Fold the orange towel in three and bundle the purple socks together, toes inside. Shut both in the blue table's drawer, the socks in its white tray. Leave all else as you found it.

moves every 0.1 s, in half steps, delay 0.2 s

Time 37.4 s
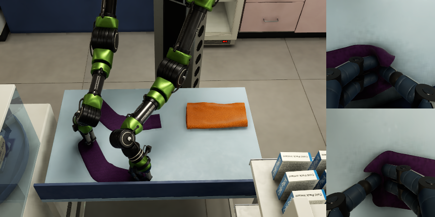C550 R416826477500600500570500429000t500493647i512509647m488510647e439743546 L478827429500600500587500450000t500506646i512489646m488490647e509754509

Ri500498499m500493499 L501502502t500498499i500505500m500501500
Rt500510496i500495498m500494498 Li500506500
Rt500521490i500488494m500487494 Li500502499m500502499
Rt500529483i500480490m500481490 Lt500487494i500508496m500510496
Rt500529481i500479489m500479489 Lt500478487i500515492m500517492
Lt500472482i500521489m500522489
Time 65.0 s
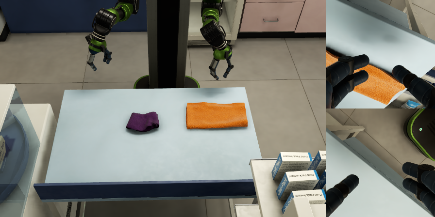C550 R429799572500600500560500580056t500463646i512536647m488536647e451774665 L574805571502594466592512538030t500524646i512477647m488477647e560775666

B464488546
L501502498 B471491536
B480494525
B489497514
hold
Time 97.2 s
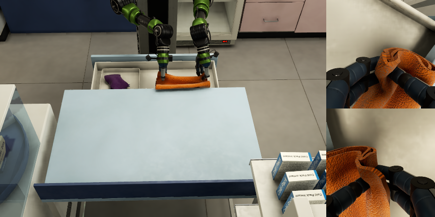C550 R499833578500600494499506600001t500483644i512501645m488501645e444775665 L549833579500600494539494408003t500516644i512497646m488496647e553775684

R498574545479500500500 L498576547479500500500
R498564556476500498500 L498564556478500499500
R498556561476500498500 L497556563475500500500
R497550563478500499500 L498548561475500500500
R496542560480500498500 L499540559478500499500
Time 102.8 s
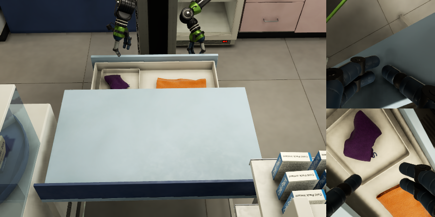C550 R447805603501600500549499587049t500466646i512532647m488532647e438767700 L547847634501591458586478454000t500508643i512492647m488488646e586763721

L501498360490480510500t500498502m500504501
L503496361489480512500m500504501
L503496361489478512500m500505500
L503496361489478512500t500497499i500502499m500503499
L503496361489478512500t500489494i500509496m500511495
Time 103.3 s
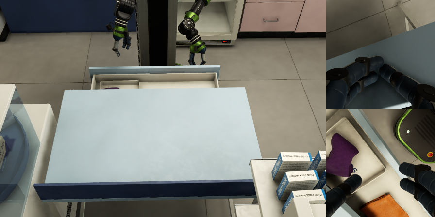C550 R447805603500600500549500587049t500466646i512532647m488532647e438767700 L547847610500588453593482467000t500506646i512495647m488490648e565771712

L502496363489480512500t500482489i500515492m500517492
L503494369489480512500t500476484i500521488m500524488
L503494385490482510500t500483490i500517491m500519491
L504494403491486508500t500492496i500510495m500512495
L503494426492488507500t500499500i500505498m500506498
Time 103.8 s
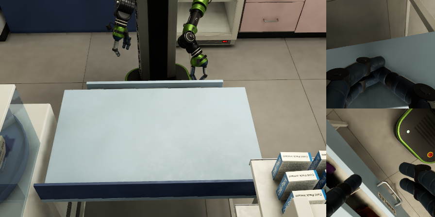C550 R447805603500600500549499587049t500466646i512532647m488532647e438767700 L547848583500585447598489482000t500497641i512498645m488494646e554775691

L501494441t500505502i500500501m500501500
L500494452495492504500t500505502i500499501m500501500
L500494456495494504500t500504501m500501500
L499494465
Lm500501499
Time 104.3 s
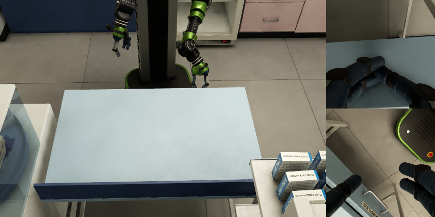C550 R447805603500600500549499587049t500466646i512532647m488532647e438767700 L548847569501583444599492490000t500501643i512497647m488493646e551775680

Lt500503501i500499500
Lm500502499
hold
hold
L497486521t500505501i500496501m500501500
L497478546t500515503i500486502m500492501
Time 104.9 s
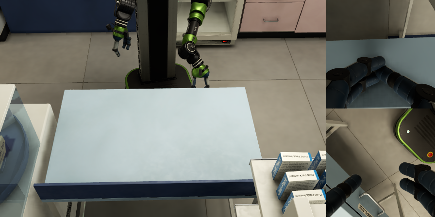C550 R447805603500600500549499587049t500466646i512532647m488532647e438767700 L548847567501582443599493491000t500502643i512497646m488493646e551775678

L499472571503502499500t500528503i500478502m500483501
L503464575506506497500t500530501i500477500m500474500
L511452570514512492500i500478500
L517442563519518488500i500485499
L522434554523524488500t500503500i500492499
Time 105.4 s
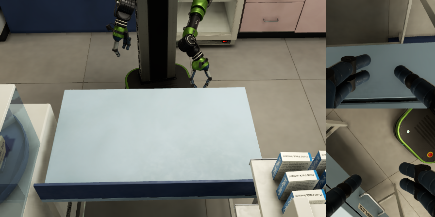C550 R447805603500600500549499587049t500466646i512532647m488532647e438767700 L548841579500584446599492488044t500533645i512473648m488471647e554775691

L524432550526528487500
L524430550527528488500
L526428551527530488500t500499500
L526428551529530489500i500501500
L526432547526530490500
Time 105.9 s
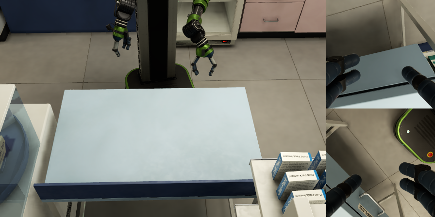C550 R447805603500600500549499587049t500466646i512532647m488532647e438767700 L553827590500593462594487467054t500536645i512465647m488466646e556774701

L518452533520520493500
hold
hold
hold
hold
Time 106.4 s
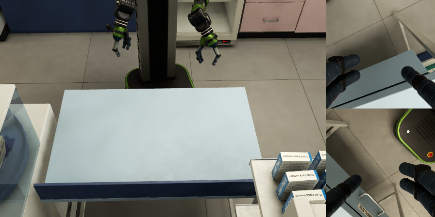C550 R447805603500600500549499587049t500466646i512532647m488532647e438767700 L557818597500597475587488453053t500536645i512465647m488466646e556774704

hold
hold
hold
hold
hold
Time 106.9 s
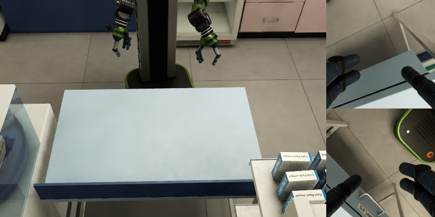C550 R447805603500600500549499587049t500466646i512532647m488532647e438767700 L557818597500597475587488453053t500536645i512465647m488466646e556774704

hold
hold
hold
hold
hold
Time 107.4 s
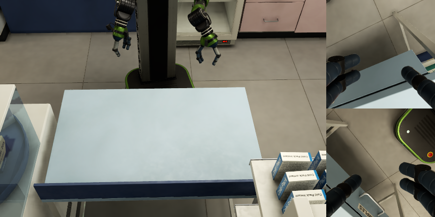C550 R447805603500600500549499587049t500466646i512532647m488532647e438767700 L557818597500597475587488453053t500536645i512465647m488466646e556774704

done
